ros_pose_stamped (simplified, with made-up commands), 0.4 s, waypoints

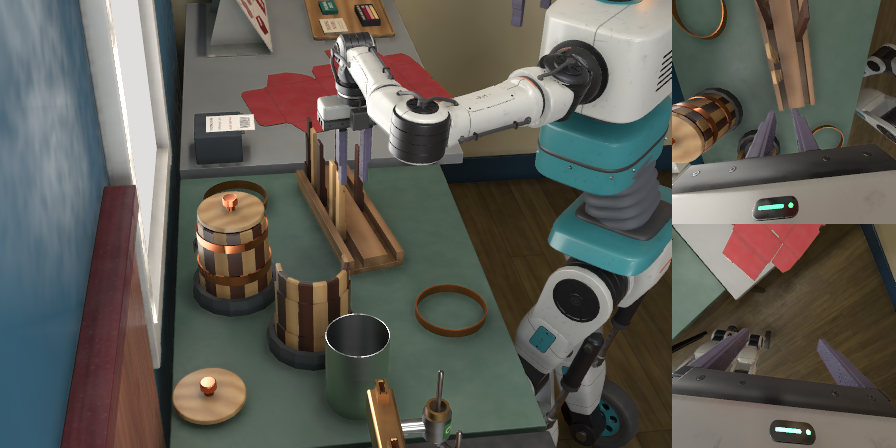R 381 -318 321, 0 0 -100, 0 -100 0, 128. L 376 375 208, 0 1 -100, -59 -81 0, 30. Base. Camera -516 1555 1130, 51 -64 -57, -78 -62 0
right_pose: {position: {x: 0.3808, y: -0.3176, z: 0.3213}, orientation: {x: 1.000, y: 0.000, z: 0.000, w: 0.001}}
right_gripper: {position: 0.1280}
left_pose: {position: {x: 0.3756, y: 0.3752, z: 0.2077}, orientation: {x: -0.951, y: 0.310, z: 0.002, w: 0.003}}
left_gripper: {position: 0.0300}
base: {forward: 0.0000, left: 0.0000, turn_left: 0.000}

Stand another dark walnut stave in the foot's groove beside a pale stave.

right_pose: {position: {x: 0.3808, y: -0.3177, z: 0.3210}, orientation: {x: 1.000, y: 0.000, z: 0.000, w: 0.000}}
left_pose: {position: {x: 0.4616, y: 0.2448, z: 0.1985}, orientation: {x: -0.956, y: 0.293, z: 0.000, w: -0.001}}
base: {forward: -0.0001, left: 0.0000, turn_left: 0.000}
